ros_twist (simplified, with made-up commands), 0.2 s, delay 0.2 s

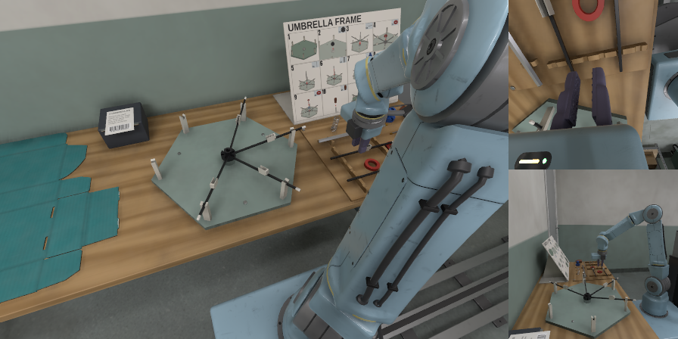R 352 -240 845, 0 -17 -99, -100 0 0, 16. Base. Camera 14 159 1267, 63 -22 -75, -33 -95 0

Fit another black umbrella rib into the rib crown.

twist: {linear: {x: -0.076, y: -0.127, z: -0.054}, angular: {x: 0.32, y: 0.00, z: -0.01}}
gripper: {position: 0.016}
cmd_vel: {linear: {x: 0.000, y: 0.000}, angular: {z: 0.00}}
